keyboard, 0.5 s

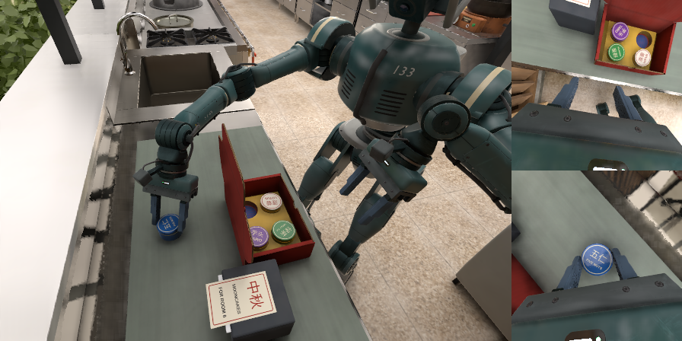R -184 536 373, -11 89 -45, -97 0 24, 55. L 213 410 338, -41 91 -10, -24 0 97, 65. Base. Camera 588, 3 69 72, 100 -4 0

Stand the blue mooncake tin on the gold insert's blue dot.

R> a5 r57 w52 e3 x8
